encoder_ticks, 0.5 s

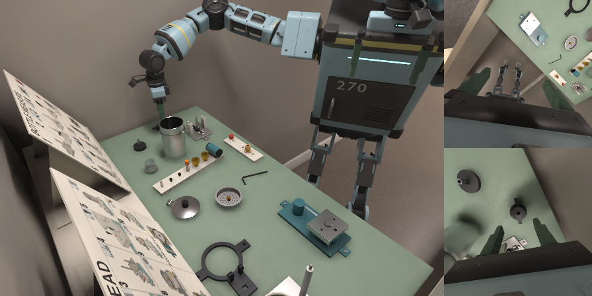R joints 43 108 -51 81 113 -66 26, 282 -722 84, 0 0 -100, -78 -63 0, 62. L joints 135 4 -70 75 -71 115 -101, 432 -16 400, 0 0 -100, 0 -100 0, 110. Torso joints 450. Camera 1119 -110 666, -73 -31 -61, -37 93 -3
2534,3276,1463,2968,3335,1298,2340,62,3580,2096,1247,2901,1239,3358,900,110,450

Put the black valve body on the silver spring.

2524,3250,1477,2927,3328,1289,2364,62,3580,2095,1247,2900,1239,3358,900,110,450
